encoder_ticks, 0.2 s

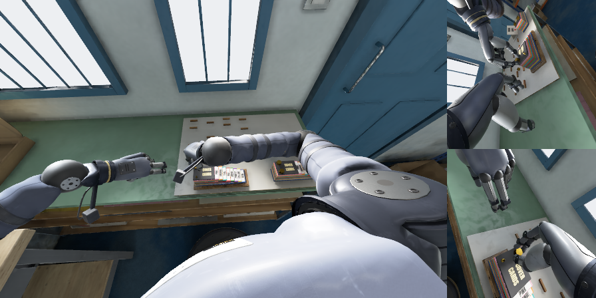R joints 47 33 -69 133 25 -93 63, 404 -40 106, 1 2 -100, 94 33 1, 9, tips 16 33 125, 25 56 126, 6 57 125, -10 43 56, -22 42 50. L joints 60 61 -77 124 81 -40 -46, 437 119 109, 38 -11 -92, 10 99 -8, 72, tips 15 -3 124, 24 -90 125, 6 -90 126, -10 -40 66, -21 -39 60. Torso joints 697. Base. Head -23 55. Camera 117 -28 597, 53 -22 -82, -39 -92 0
2582,2418,1259,3566,2331,990,2762,9,16,33,125,25,56,126,6,57,125,-10,43,56,-22,42,50,2729,2748,1169,3458,2965,1589,1525,72,15,-3,124,24,-90,125,6,-90,126,-10,-40,66,-21,-39,60,697,0,0,2048,1788,2672

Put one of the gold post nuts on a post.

2582,2418,1259,3565,2330,990,2763,0,19,46,121,22,48,122,6,53,124,-10,43,56,-21,41,51,2729,2748,1169,3457,2966,1589,1524,64,15,-9,124,24,-84,125,6,-84,126,-10,-40,66,-21,-39,60,697,0,0,2048,1788,2672
